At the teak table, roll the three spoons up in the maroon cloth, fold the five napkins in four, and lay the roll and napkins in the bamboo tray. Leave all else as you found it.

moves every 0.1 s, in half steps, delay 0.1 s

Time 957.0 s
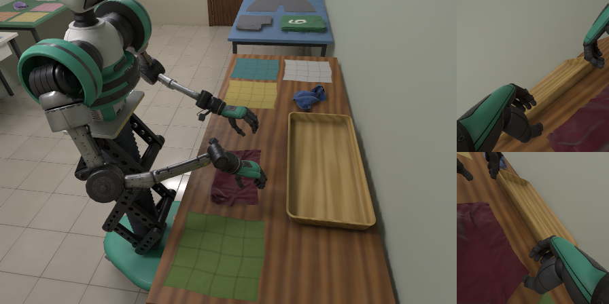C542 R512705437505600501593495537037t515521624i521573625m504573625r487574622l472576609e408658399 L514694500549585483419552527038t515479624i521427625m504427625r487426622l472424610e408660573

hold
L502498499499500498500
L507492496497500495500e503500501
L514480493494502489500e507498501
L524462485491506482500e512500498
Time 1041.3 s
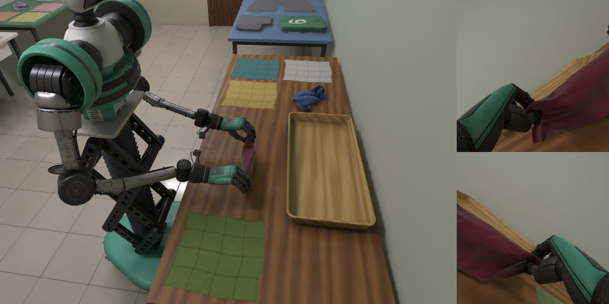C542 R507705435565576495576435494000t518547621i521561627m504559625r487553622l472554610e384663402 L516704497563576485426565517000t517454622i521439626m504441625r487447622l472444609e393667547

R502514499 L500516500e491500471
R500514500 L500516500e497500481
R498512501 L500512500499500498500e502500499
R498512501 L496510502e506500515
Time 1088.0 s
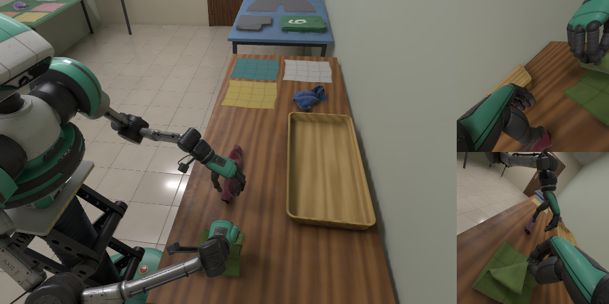C542 R487701377503598521515479597000t516546621i521558625m504557624r487554622l472555609e407660319 L494698425513599495406514532050t515486624i521421625m504421625r487421622l472418609e403678488

R504512529496500500500
R502508521496500500500
R501506515
R502502508
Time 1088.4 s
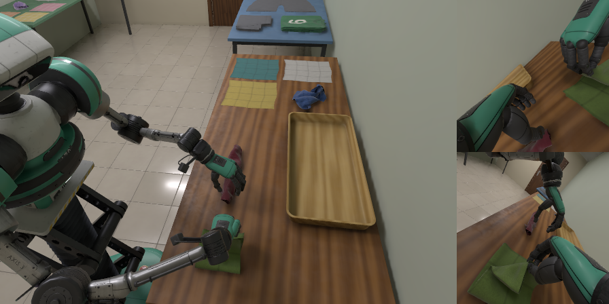C542 R488704382502598518515482597000t516546621i521558625m504557624r487554622l472555609e409659322 L494698425513599495406514532050t515486624i521421625m504421625r487421622l472418609e403678488

hold
hold
hold
hold
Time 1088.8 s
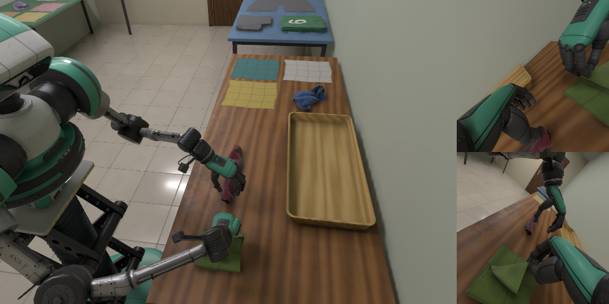C542 R488704383502598517515483597000t516546621i521558625m504557624r487554622l472555609e409659323 L494698425513599495406514532050t515486624i521421625m504421625r487421622l472418609e403678488

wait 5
R499498498
R498498496 B500501500
R496500493 B500503500
R497500490 B501505500
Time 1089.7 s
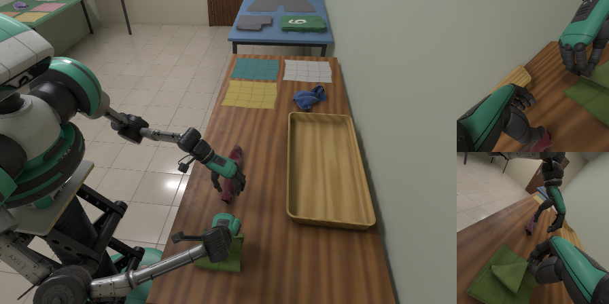C542 R488704383503598517515482597000t516546621i521558625m504557624r487554622l472555609e409659323 L494698425513599495406514532050t515486624i521421625m504421625r487421622l472418609e403678488

R496500488 B501507500
R495498487 B501509501
R494500480 B501510501
R493498479 B502511500
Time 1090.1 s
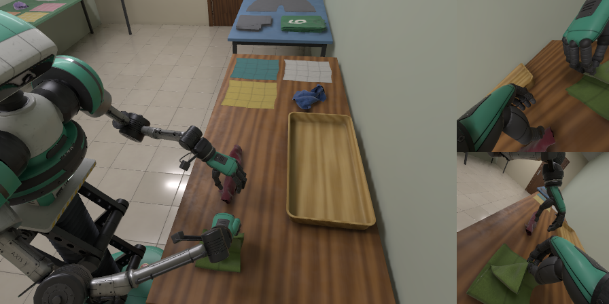C542 R488704384502598517515482597000t516546621i521558625m504557624r487554622l472555609e409660324 L495698428513599495406514531050t515486624i521421625m504421625r487421622l472418609e403678491

R493500474 B502513500
R492500472 B502514500
R492500472 B502515501
R491500471 B502516501
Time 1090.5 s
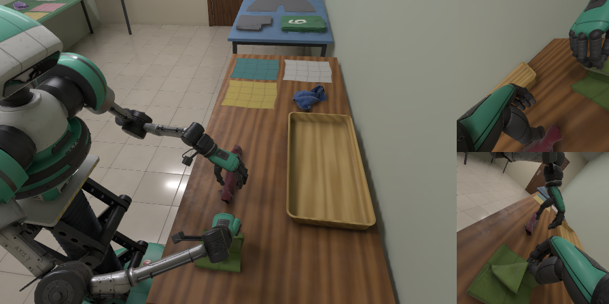C542 R488704383503598517515483597000t516546621i521558625m504557624r487554622l472555609e408660326 L496698433513599495406514531050t515486624i521421625m504421625r487421622l472418609e405678496

R490500467 B502517501
R489500465 B502517500
R490500467 B502517500
R490500467 B502518501
